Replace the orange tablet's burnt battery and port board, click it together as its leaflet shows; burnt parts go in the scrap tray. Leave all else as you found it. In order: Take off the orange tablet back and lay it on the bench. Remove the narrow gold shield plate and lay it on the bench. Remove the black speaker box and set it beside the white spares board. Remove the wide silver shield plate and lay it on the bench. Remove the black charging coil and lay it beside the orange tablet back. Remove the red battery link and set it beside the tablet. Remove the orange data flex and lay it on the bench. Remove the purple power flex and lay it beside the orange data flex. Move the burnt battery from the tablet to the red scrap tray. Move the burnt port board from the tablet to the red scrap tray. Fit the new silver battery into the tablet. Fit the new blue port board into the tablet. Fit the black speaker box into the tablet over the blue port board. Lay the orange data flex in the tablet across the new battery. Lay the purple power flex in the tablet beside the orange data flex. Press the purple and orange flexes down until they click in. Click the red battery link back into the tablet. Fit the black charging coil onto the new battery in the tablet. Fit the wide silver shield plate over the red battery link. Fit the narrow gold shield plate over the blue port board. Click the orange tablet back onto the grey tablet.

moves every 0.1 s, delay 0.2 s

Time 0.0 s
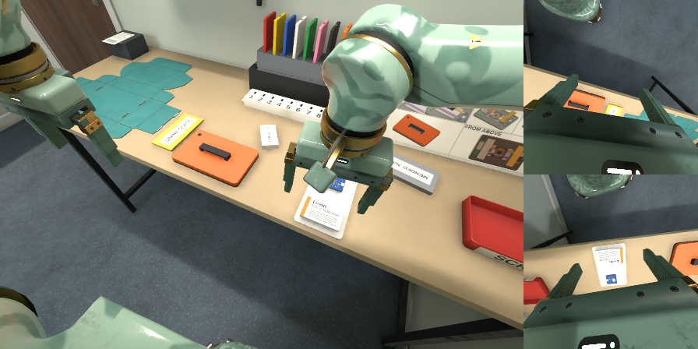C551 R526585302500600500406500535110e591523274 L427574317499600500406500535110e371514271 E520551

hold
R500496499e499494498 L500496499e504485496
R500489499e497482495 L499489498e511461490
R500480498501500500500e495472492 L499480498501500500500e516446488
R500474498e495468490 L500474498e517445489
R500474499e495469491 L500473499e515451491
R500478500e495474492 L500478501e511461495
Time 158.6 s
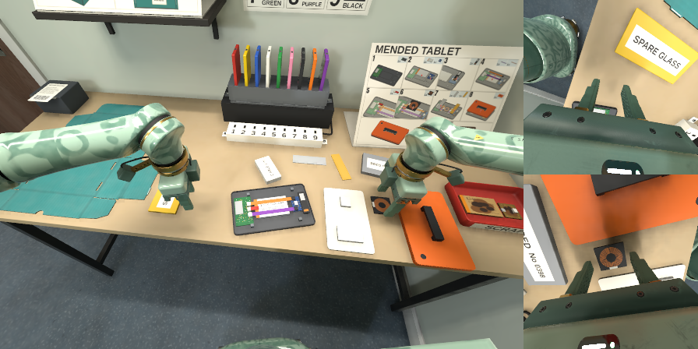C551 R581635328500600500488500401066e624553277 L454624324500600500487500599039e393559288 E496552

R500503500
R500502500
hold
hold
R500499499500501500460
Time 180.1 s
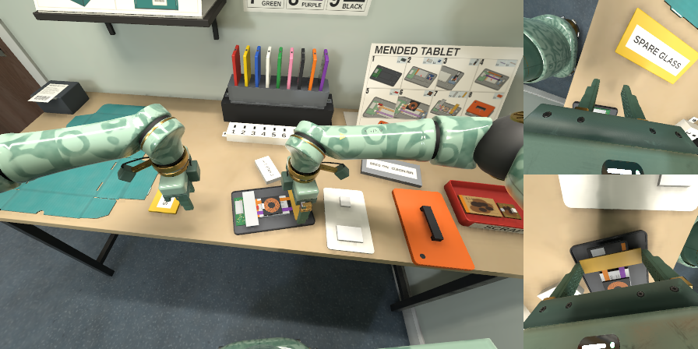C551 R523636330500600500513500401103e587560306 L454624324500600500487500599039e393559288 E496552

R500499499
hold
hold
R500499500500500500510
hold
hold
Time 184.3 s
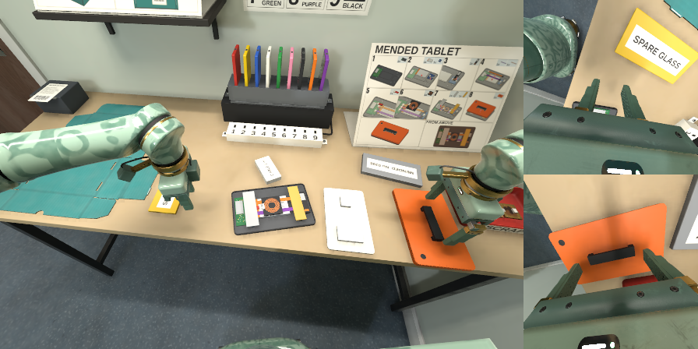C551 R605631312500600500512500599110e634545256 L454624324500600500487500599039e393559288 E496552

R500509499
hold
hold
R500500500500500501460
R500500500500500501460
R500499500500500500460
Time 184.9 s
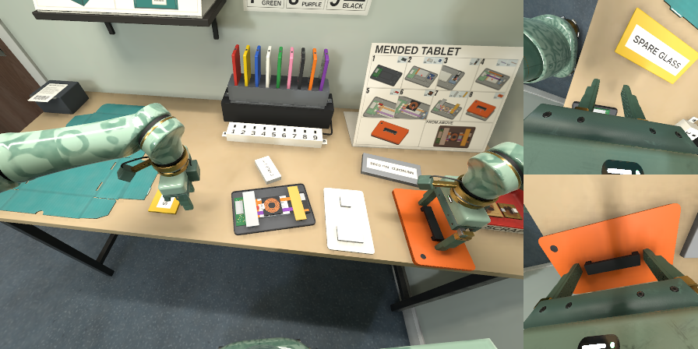C552 R605636312500600500512500599110e634545257 L454624324500600500487500599039e393559288 E496552

R500499499500500500490
R500500499500500500490
R500500500500500500490
hold
hold
hold
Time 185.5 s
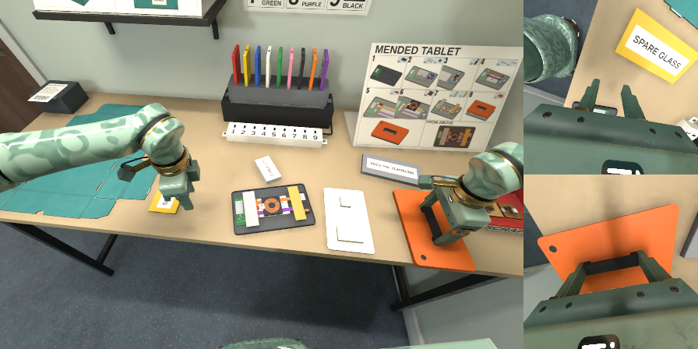C551 R605636312499600500512500599089e634545257 L454624324500600500487500599039e393559288 E496552

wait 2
R500488499
R497477499500502500500
R485472501500509500500
R471474504500517499500
R459484506500523500500
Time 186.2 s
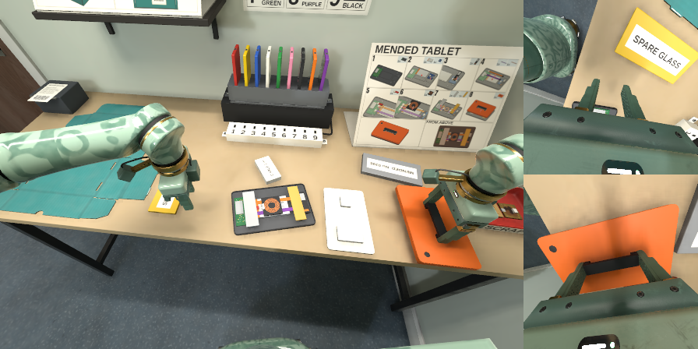C551 R602628313499600500518500598089e634544256 L454624324500600500487500599039e393559288 E496552

R452495506500526500500
R449500506501528500500
R449500506501528501500
R449499506501529501500
R449499506501529501500
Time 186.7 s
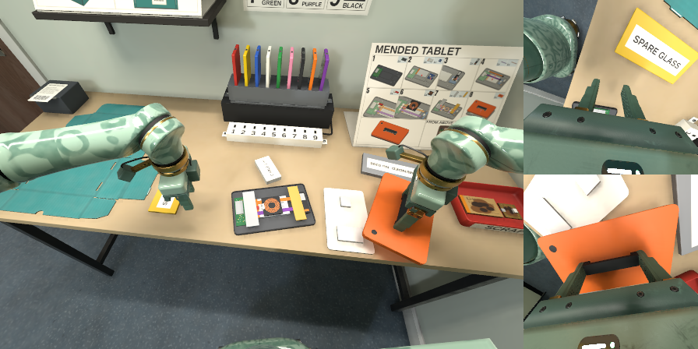C552 R578625316501600500562500579089e628544272 L454624324500600500487500599039e393559288 E496552

R449499506500529501500
R449499506500528501500
R450499506501528501500
R453500505501527501500e469506528
R463500503500521501500e474505521
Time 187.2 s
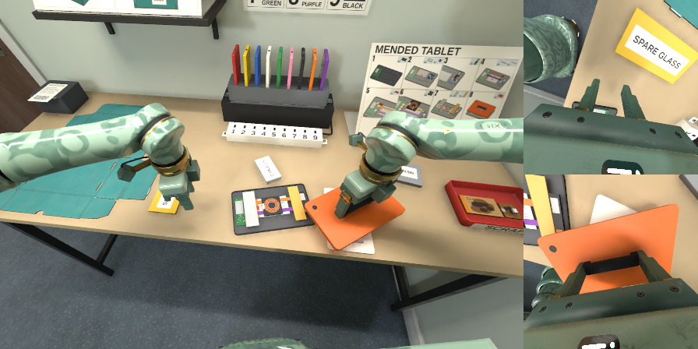C552 R553624320501600499591500541089e616547288 L454624324500600500487500599039e393559288 E496552

R475500503500514501500
R487500501500507501500
hold
hold
hold
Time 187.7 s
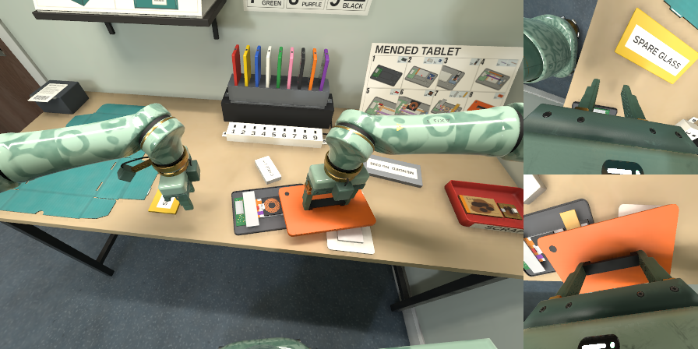C552 R539625321500600499599500513089e604550298 L454624324500600500487500599039e393559288 E496552

hold
R489500502
R477500504
R464501505
R455501507501500500500
R451501507
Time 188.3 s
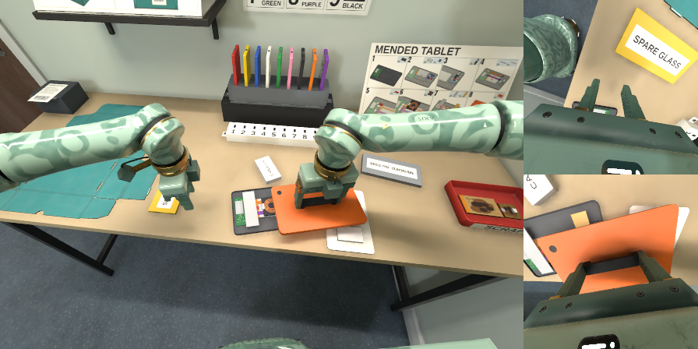C552 R530625323500600499599500514089e596552303 L454624324500600500487500599039e393559288 E496552

R452502507
R461508506
R472514504
R485516502
R496514500
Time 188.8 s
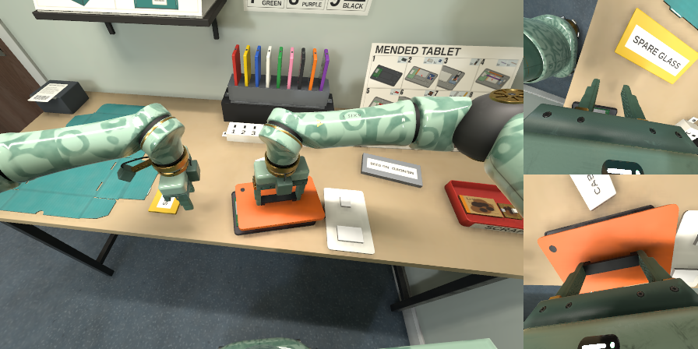C552 R509628327500600500599500514089e578555309 L454624324500600500487500599039e393559288 E496552

R500510500
R501507500
R500505500
R500506499
R501508499
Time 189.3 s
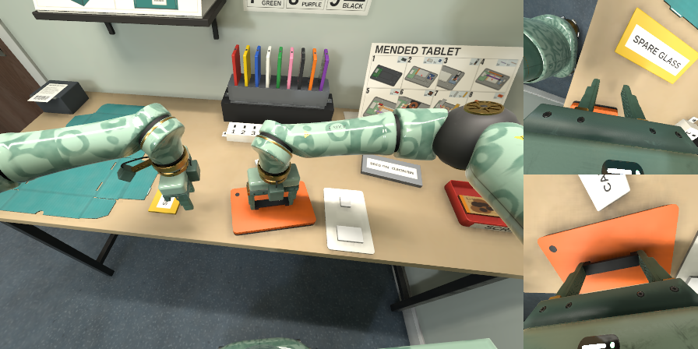C551 R507634328500600499599500514089e573559310 L454624324500600500487500599039e393559288 E496552

R501509499501501500500
R501505499
R501501499
hold
R501500500
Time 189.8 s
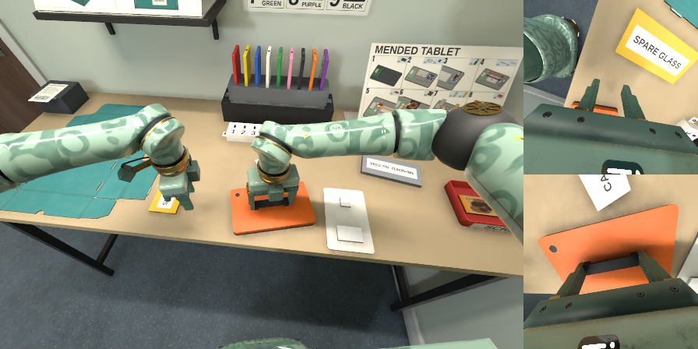C552 R507634327500600500599500514089e573559310 L454624324500600500487500599039e393559288 E496552

hold
hold
R500488500 L491500499
R497475500 L480499498
R483466500500504500500 L469499497
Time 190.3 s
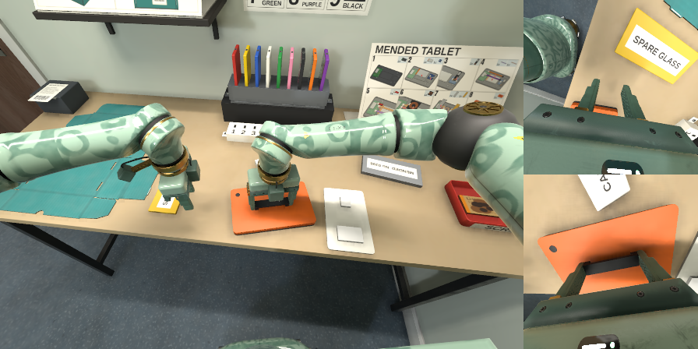C552 R507633327500600500599500513089e573558309 L453624324500600500487500599039e392559287 E496552

R469466499500508500500 L462499497
R456477500500511500500 L460500497
R450492501500512500500 L463500497
R450508501500512501500 L472500497500500501500
R457518500501511501500 L482499498
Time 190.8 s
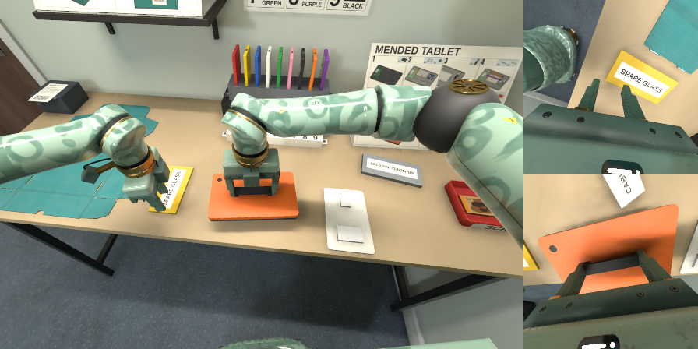C552 R492621328501600500600499500089e563553312 L436624323501600500487500599039e383557279 E496552

R473524500501507501500 L492499499
R488526500
R498520500
R500512499500500500500
R501505500
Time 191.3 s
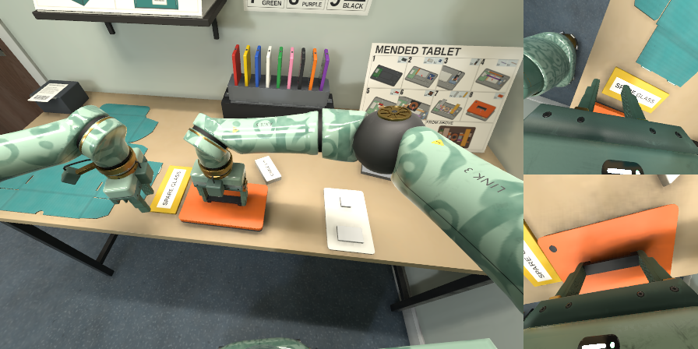C552 R477633329500600500599500487089e544562309 L429624323500600500487500599039e378556274 E496552

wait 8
R500501499
R500502499
hold
hold
hold
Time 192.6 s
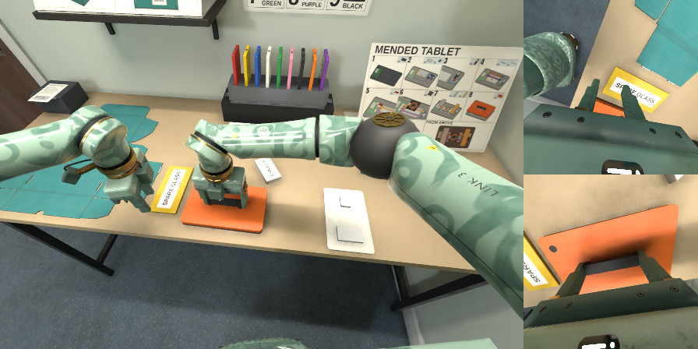C551 R477635329500600500599500487089e543563308 L429624323500600500487500599039e378556274 E496552

hold
hold
R500504499
R500505499
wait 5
R500502499
R500501499500500500521
R500500499
hold
